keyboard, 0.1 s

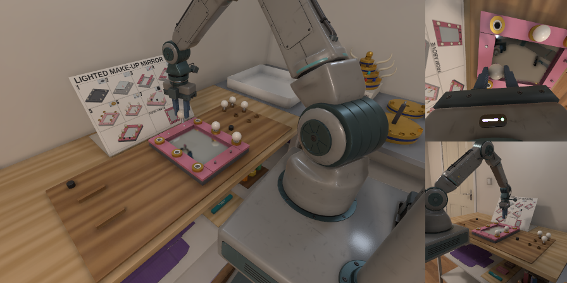R -116 410 743, 0 100 0, 87 0 -49, 34. Base. Camera 534, 0 59 81, 100 0 0

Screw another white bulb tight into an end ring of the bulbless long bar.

> a10 s7 q7 x3
